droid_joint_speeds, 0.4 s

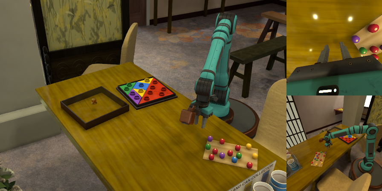R joints -30 10 102 -1 68 24, 645 335 67, 1 -1 -100, -11 99 -1, 35. Base. Camera 1700 1205 1041, -53 -68 -51, -79 61 0

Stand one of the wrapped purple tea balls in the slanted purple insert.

[-0.18, 0.15, -0.15, 0.00, 0.01, 0.18, 0.68, 0.000, 0.000, 0.000]
